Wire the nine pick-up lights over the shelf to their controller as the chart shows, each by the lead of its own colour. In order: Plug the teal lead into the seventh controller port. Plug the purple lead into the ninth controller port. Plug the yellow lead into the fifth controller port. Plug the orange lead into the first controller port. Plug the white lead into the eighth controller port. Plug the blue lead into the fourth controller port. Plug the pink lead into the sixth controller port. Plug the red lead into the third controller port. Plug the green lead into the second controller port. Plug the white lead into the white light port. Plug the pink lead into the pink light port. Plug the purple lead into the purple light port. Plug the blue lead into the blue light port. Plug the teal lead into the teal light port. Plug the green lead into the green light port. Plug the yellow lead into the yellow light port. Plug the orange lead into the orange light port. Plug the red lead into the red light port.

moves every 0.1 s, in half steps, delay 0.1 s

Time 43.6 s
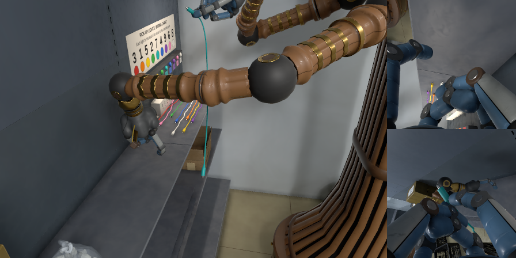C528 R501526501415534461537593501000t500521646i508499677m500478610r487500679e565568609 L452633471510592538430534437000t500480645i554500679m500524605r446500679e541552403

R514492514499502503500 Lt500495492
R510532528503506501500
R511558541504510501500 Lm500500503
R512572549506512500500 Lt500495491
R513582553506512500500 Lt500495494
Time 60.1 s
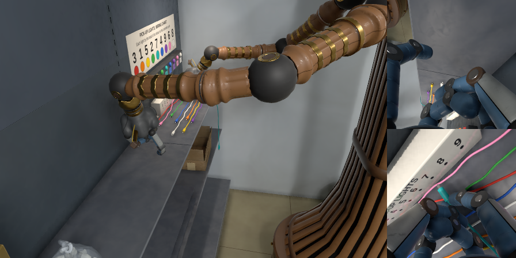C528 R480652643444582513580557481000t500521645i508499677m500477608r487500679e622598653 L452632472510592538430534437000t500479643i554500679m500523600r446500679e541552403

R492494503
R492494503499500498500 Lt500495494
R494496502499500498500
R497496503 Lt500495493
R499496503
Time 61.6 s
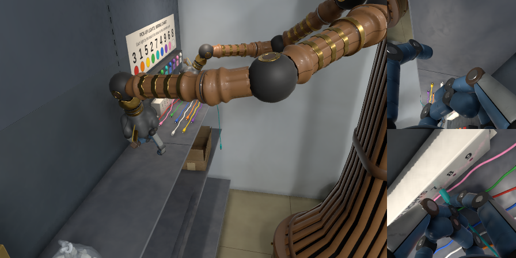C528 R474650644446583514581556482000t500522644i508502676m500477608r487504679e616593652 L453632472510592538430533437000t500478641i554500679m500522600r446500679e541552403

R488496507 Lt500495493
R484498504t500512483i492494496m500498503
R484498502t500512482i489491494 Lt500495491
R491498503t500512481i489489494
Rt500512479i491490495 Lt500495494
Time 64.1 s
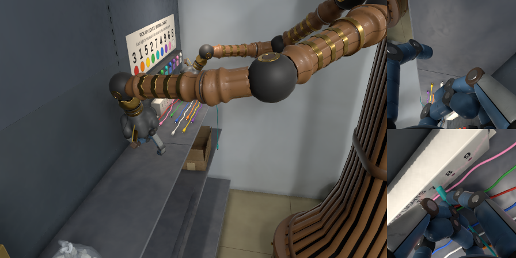C528 R474651644446583513581556482000t500522644i507494677m500477606r486498680e616594652 L452632472510592538430534437000t500478642i554500679m500522600r446500679e541552402

hold
Lt500495491
Rt500511483i503499500r500501498
Ri507500501r493500501 Lt500495494
Ri507500501r493500501
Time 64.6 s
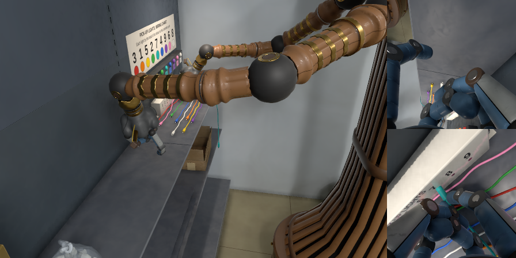C528 R474651644446583513581556482000t500522643i508494677m500478606r485498679e616594653 L452632472510592538430534437000t500478641i554500679m500522600r446500679e541552402

Rt500512483i507500501m500498503r492499501 Lt500495493
Rt500512481i507502500r498501499
Rt500512480i506504501 Lt500495491
Rt500512481i504504501r502502499
Rt500511483i502503501 Lt500495494
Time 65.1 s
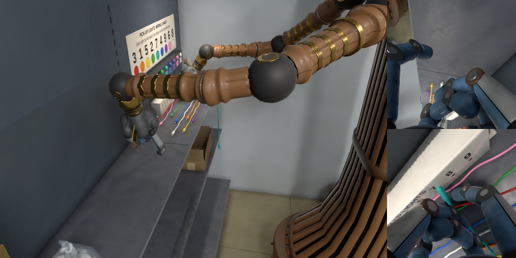C528 R474651644446583513581556482000t500523642i519497678m500478606r479499679e616594653 L452632472510592538430534437000t500478641i554500679m500522600r446500679e541552402

hold
Rt500511483i500501500 Lt500495493
hold
Lt500495491
hold
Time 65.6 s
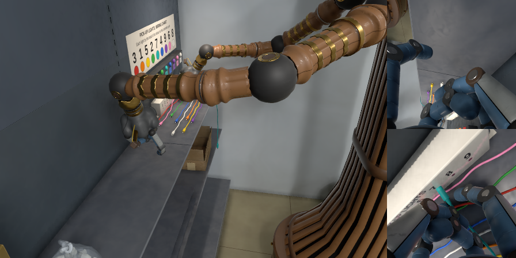C528 R474651644446583513581556482000t500523643i520499679m500478606r480500679e616594653 L452632472510592538430534437000t500478642i554500679m500522599r446500679e541552402

Rt500512481 Lt500495494
Rt500512480
Rt500512479 Lt500495493
Rt500512478m500498504 Lt500495491
Rt500512478 Lt500495491
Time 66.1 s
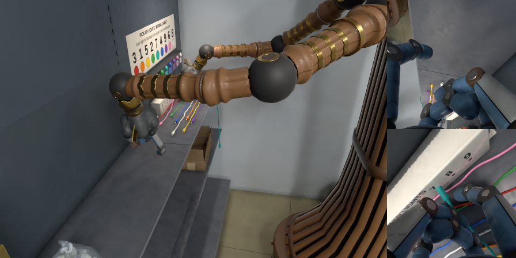C528 R474651644446583513581556482000t500522644i520499679m500477604r480500679e616594653 L452632472510592538430534437000t500478643i554500679m500522599r446500679e541552402

Rm500498504
Rt500512482 Lt500495494
Rt500512482
Lt500495493
Lt500495491
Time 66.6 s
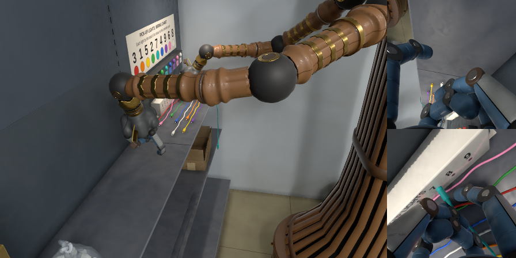C528 R474651644446583513581556482000t500523642i520499679m500477605r480500679e616594653 L452632472510592538430534437000t500478642i554500679m500522599r446500679e541552402

Lt500495491
Rt500512479
Lt500495494
R504496499t500501498m500500501 Lt500499498m500500502
R512480498m500500501 Lt500499498
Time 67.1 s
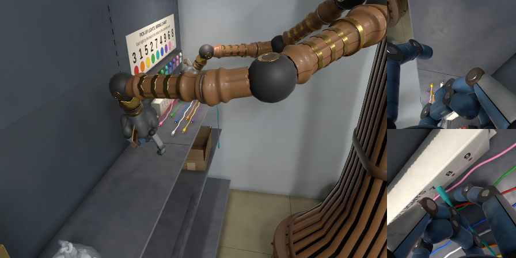C528 R474651644446583513581556482000t500522642i520499679m500477604r480500679e616594653 L452632472510592538430534437000t500478642i554500679m500522599r446500679e541552402

R523462494500502500500 L503498503
R535448481503506501500t500502498 L511498519498496501500t500498497m500500502
R548444468504508505500t500502498 L521500541498492501500
R556448454507514506500m500499500 L531504561500490500500t500499498m500500502e496504508
R560454442509518507500t500502498e516530479 L534506575500488500500e495502510
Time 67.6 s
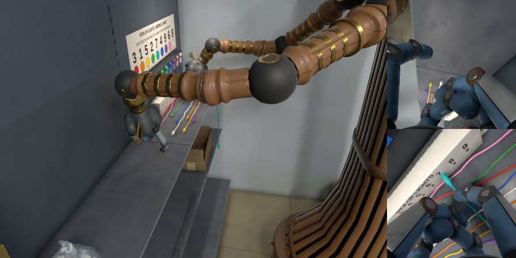C528 R483639639444581518579558479000t500520646i520500679m500478605r480500679e622595655 L455633478508592538432533434000t500479642i554500679m500522599r446500679e541552402

R563462432510520509500m500499500 L537506584498486501500e493506515
R562466430512522509500t500502498 L539508590498484501500e492508518
R562466430512524509500 L540506592500484500500m500500502e487508524
R560466431510524509500m500499500 L541506589500486500500e486506526
R556468437509520507500 L542506591500486500500m500500502e484506531
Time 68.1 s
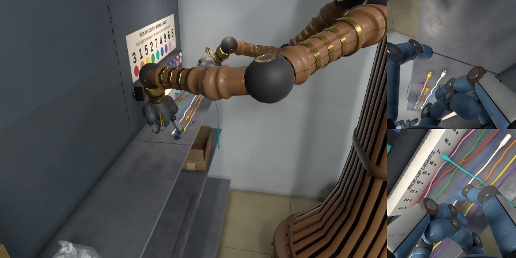C528 R500629621443573536568567470000t500520646i520500679m500477605r480500679e627604648 L465636502503593537443532425000t500480642i554500679m500522599r446500679e540553404

R548472446510518505500 L542506591500484500500m500500502e483504534
R538480458508514504500 L542506591500484500500e479506542
R529486470506512504500 L539506590498484501500e479506546
R517492483 L540506592499484503500e476504551
L542508591501486502500e477504553
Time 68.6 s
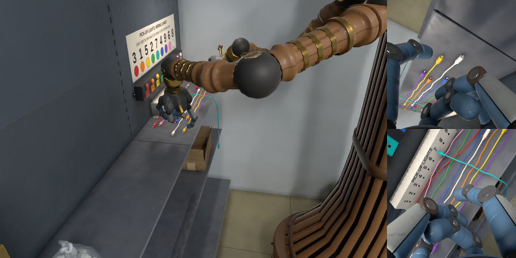C528 R510623609444568548560573466000t500520646i520500679m500477605r480500679e623609641 L476638527497593536455531416000t500480643i554500679m500522598r446500679e536553414

L542508591500486500500m500500502
L542506591500484500500
Rt500502498 L539508590500484500500m500500502
L539512588498486501500e482510573
Rt500502498 L530524576499490503500e484510572
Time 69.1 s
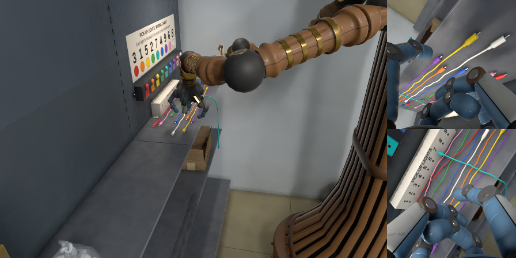C528 R510623609445568549560573466000t500520647i520500679m500477604r480500679e623609640 L487641552492593535468530410000t500479642i554500679m500522599r446500679e530556429

L516536562501494502500
L507538542
L501530525m500500502
L502516510
L502504499m500500502
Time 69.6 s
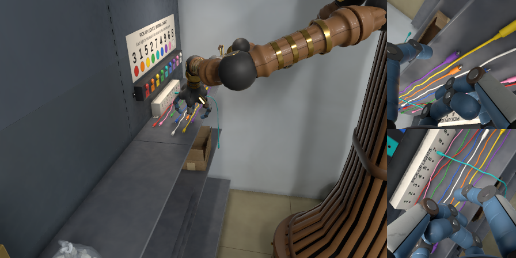C528 R510623609445568549560573466000t500520647i520500679m500477605r480500679e622609640 L490650566490594534471530409000t500479642i554500679m500522599r446500679e528560444

hold
hold
L502498499
hold
R501498497 Lm500500502
hold
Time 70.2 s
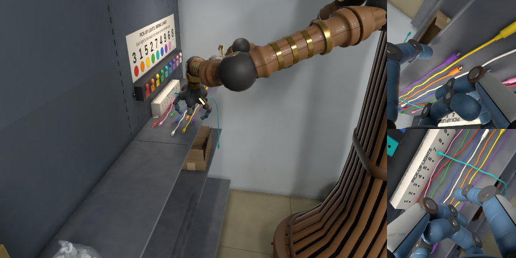C528 R510623609445568549560573466000t500520647i520500679m500477604r480500679e623609640 L490650565489593534471530409000t500480643i554500679m500522598r446500679e528561444

R501498497t500502498 L501498497m500500502
hold
hold
hold
Li499500500r501500500
Lm500500502
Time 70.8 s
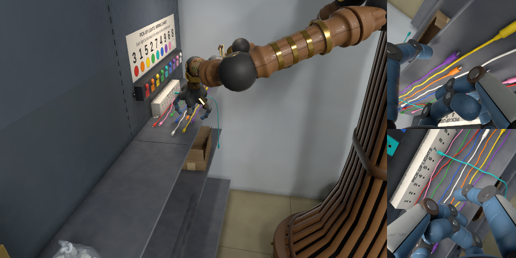C528 R510623609445568549560573466000t500521647i520500679m500477605r480500679e622609640 L490650565489593534471530409000t500480643i554500679m500523598r446500679e528561444

Li498500500r502500500
Li498500500m500500502r502500500
Li498500500r502500500
Li498500499r502500499
Li498500500r502500500
Li498500500r502500500
Li498500499m500500502r502500499
Rt500502498 Li498500500r502500500
Li498500499m500500502r502500499
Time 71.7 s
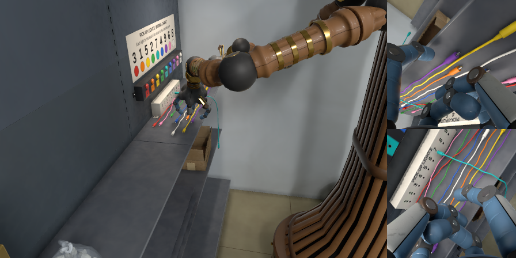C528 R510623609445568549560573466000t500520648i520500679m500477604r480500679e622609640 L490650565489593534471530409000t500479642i549500678m500522599r451500678e528561444

Rt500502498 Li498500499r502500499
Lt500495494i495500499m500500504r505500499
L502500499t500495493i495500499r505500499
Lt500496492i495500499r505500499
L504504499t500496493i495500498r505500498
L504508499t500496492i495500498m500499504r505500498
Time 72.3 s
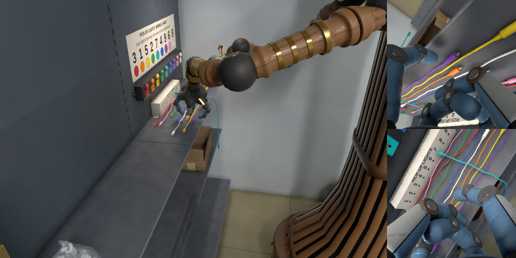C528 R510623609445568549560573466000t500521648i520500679m500477604r480500679e622609640 L490650565489593534471530409000t500479640i543500676m500523599r457500676e528561444

L501508497t500495494i495500498r505500498
L501508497i495500498r505500498
L504510499i495500498r505500498
L504510499i495500498r505500498
L502508499t500495494i495500498r505500498
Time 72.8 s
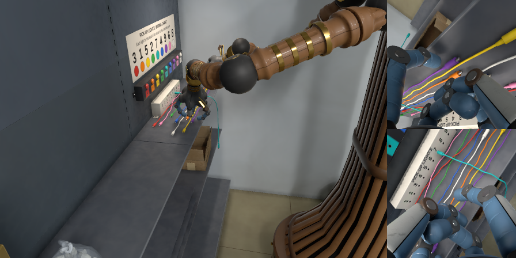C528 R510623609445568549560573466000t500520648i520500679m500477604r480500679e622609640 L490654565490593534471530409000t500478640i535500673m501521600r464500673e529563445

L501508497i495500498r505500498
Rt500502498 L501510497i495500498r505500498
L501510497i495500498r505500498
L504510499t500495494i495500498m499501502r505500498e499502509
L504510499i495500498m499501502r505500498
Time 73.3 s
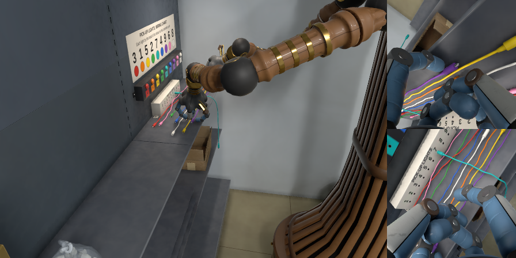C528 R510623609445568549560573466000t500520648i520500679m500477604r480500679e622609640 L490657565490593534471530409000t500477641i528500670m500521600r472500670e530565445

L502508499i495500498r505500498
L504508499i495500497r505500497
L503506497i495500497m500500502r505500497
L501506497t500495493i495500497r505500497
L502506499i496501497m500501501r504500497
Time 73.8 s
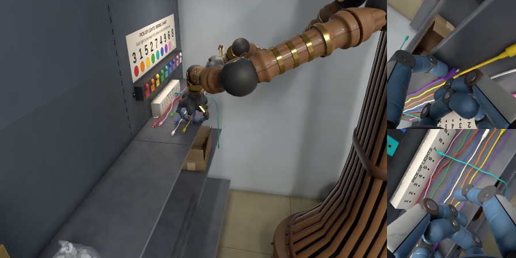C528 R510623609445568549560573466000t500521648i520500679m500477604r480500679e622609640 L490659565490593534471530409000t500477641i520499666m500521601r479500666e530565445

Rm500500501 L502506499i496502497r504500497
L502506499i496502497r504500497
L502504499i496502497r504500497
Rm500500501 Li496502497r504500497
Lt500495494i496501497r504500497
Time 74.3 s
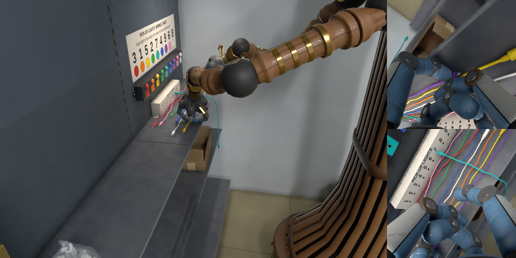C528 R510623609445568549560573466000t500520649i520500679m500477603r480500679e622609640 L490661565490593534471530409000t500477642i512501660m500521600r486500662e530566446

Rt500502498 Li496500497r504500497
Lt500495494
hold
Li497500498
hold
Lt500495494
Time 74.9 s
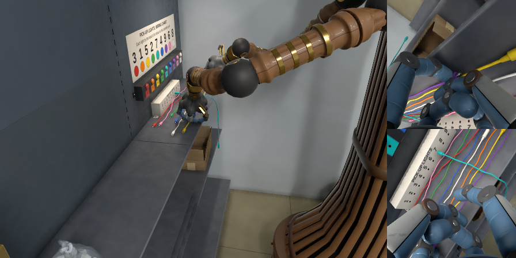C528 R510623609445568549560573466000t500521648i520500679m500477604r480500679e622609640 L490661565490593534471530409000t500477643i512501659m500521601r486500661e530566446

L502496499
L502492499
L504488499
L503484497
L498474490
L492466479502504499500
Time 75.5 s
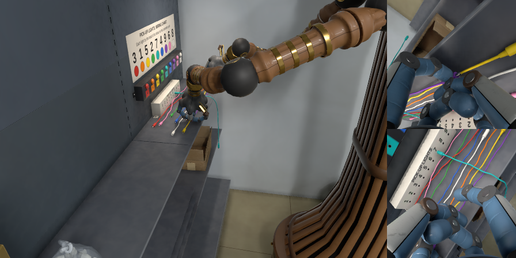C528 R510623609445568549560573466000t500521649i520500679m500477603r480500679e622609640 L490658565489593534471530409000t500476643i512501660m500521602r486500661e530565445

Rt500502498 L480470456502514499500e500484470
R502498493 L468482435502522499500e503484461
R497500475500496500500 L461492423502528499500e508492457
R491502452502490499500 L460498421502532499500e512504462
R485502431503486501500 L462498425503532501500e509504471
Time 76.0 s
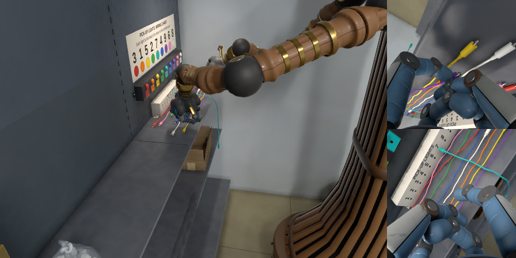C528 R509623605444568547561573468000t500521649i520500679m500477604r480500679e621609640 L482653550496593537455531416000t500477644i512501660m500521600r486500661e530561435

R482502415503484501500 L466498431503532501500
R481504407503482501500 L470498436503532501500
R480506405501480504500 L475500443502532499500
R481506402501478504500 L478498451502530499500
R481504402501478502500 L482498456501530502500e497500510
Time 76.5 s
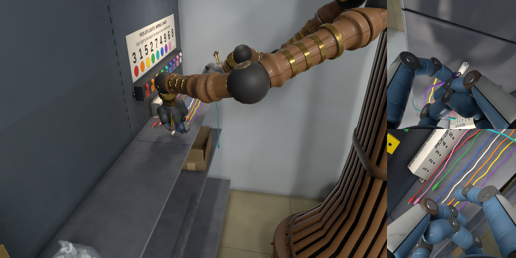C528 R502624580436566539564574480000t500521649i520500679m500477604r480500679e611607633 L473653532508592539432533435000t500476643i512501660m500521601r486500661e533563427

R480504405501480502500 L482498456501532502500e495498515
R480504405501480502500 L483498455501532502500e494498517
R480506405501478502500t500502498 L483498455503532501500e491502522
R478510406499476504500 L482496456503532501500e490496525
R477520408498474505500 L482498456500532500500
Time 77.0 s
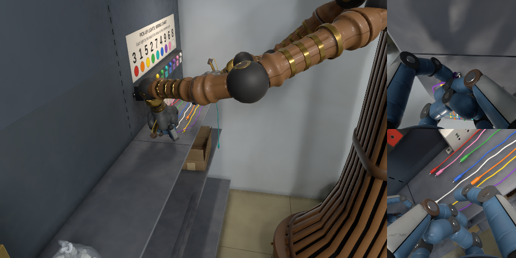C528 R495626553429565527566575494000t500521649i520500679m500477604r480500679e598605622 L467653519519591537415534460000t500477644i512501660m500521600r486500661e533563428

R477530413495472504500 L482498457500530500500
R476540422491468505500 L486498462501528502500
R473548427489464506500 L487498464501526502500
R472552429488464507500 L490496472500522500500
R473552431488464507500 L495498481500516500500
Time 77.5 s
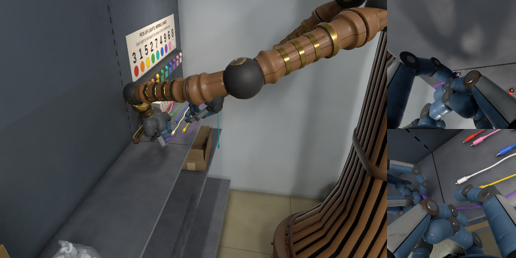C528 R486637528422562502562578509000t500521649i520500679m500477604r480500679e594604616 L462653507528591532407534485000t500476643i512501660m500521601r486500661e531562433

R475550439489466506500 L498498490
R479544448489470504500e499500496 L503498497498502501500
R485534459491476503500
R490522474492484503500
R496510489496490501500t500502498
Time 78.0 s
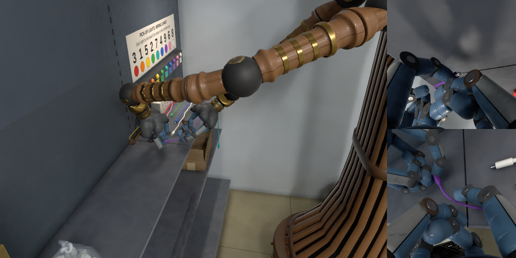C528 R479650511422558477555581518000t500521649i520500679m500477604r480500679e593604614 L461653505529591530406534490000t500476643i512501660m500521601r486500661e530561436

hold
hold
R503498503498500501500
hold
hold
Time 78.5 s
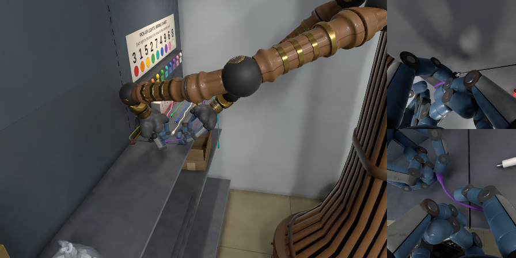C528 R478650511422558474555582518000t500521649i520500679m500477604r480500679e593604614 L461653505529591530406534490000t500476643i512501660m500521601r486500661e530561436

hold
R504498505
hold
hold
hold
R493494498502504493500t500513477m500499505
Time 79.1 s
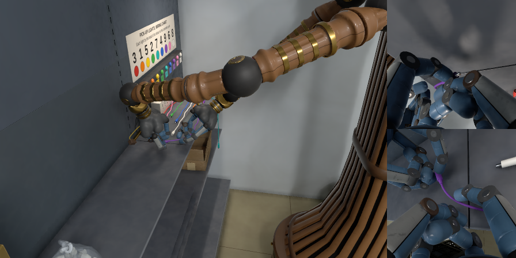C528 R479650511422558474555582518000t500521650i520500679m500477603r480500679e593604615 L461653505529591530406534490000t500476643i512501660m500521601r486500661e530561436

R483488494505508485500t500513479
R472484487506510481500t500511485
R469484484506512476500t500510485 L503498503
R467490485506512476500t500510485
R468496488506510481500t500510485
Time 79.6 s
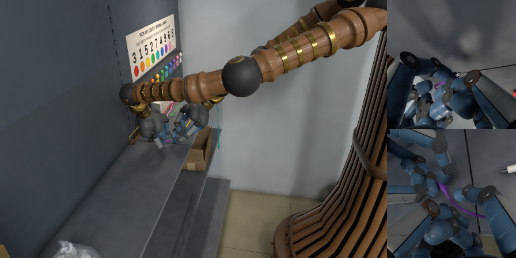C528 R472648508431571484569571516000t500524644i520500679m500477603r480500679e582596607 L461653505529591530406534490000t500476643i512501660m500521600r486500661e530561436

R476506492505506490500t500510485m500498505
R484512497t500510484
R494508500500500500500t500510483
Rt500510482m500499505 L506496504
R502500499t500510480
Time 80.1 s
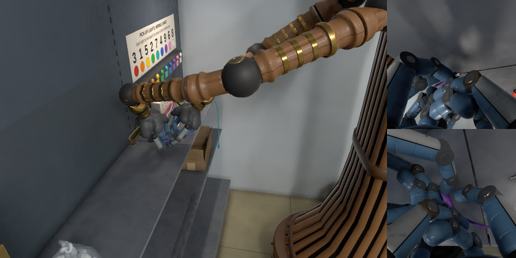C528 R466650507436576488574566514000t500524643i520500679m500477602r480500679e575590599 L461653505529591531406534490000t500476643i512501660m501521601r486500661e530561436

R502500499500500500500t500510479
Ri493500499m500499506r507500499
Rt500510481
Rt500510483i492500498m500499506r508500498
Ri490500497r510500497
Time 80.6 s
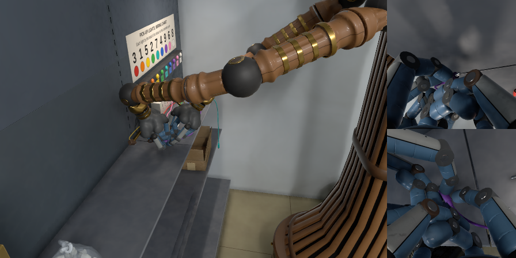C528 R466650507436576488574566514000t500524639i513500678m500477600r486500678e575590599 L461653505529591531406534490000t500476643i512501660m501522599r486500661e530561436

Ri490500496r510500497
Ri490501496r510501496
Rt500510482i488501494r512500494
Ri486501492
Rt500510484i485501490
